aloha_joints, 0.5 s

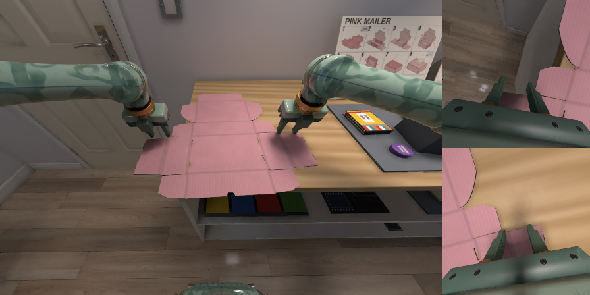R joints 107 47 -88 104 109 -101 88, 595 -225 873, 28 1 -96, 1 -100 0, 44. L joints 124 42 -113 104 111 -83 88, 591 210 860, 26 2 -97, 5 -100 0, 44. Torso joints 180. Base. Head 0 49. Camera 220 -1 1208, 66 0 -75, 0 -100 0
[2.169, 0.735, -1.967, 1.811, 1.930, -1.451, 1.543, 0.40, 1.871, 0.822, -1.533, 1.811, 1.902, -1.755, 1.533, 0.40, 0.180, 0.000, 0.000, 0.000, -0.002, 0.849]

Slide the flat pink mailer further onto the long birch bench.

[2.167, 0.734, -1.967, 1.808, 1.930, -1.451, 1.542, 0.40, 1.824, 0.809, -1.508, 1.714, 1.870, -1.713, 1.386, 0.40, 0.180, 0.000, 0.000, 0.001, -0.002, 0.849]
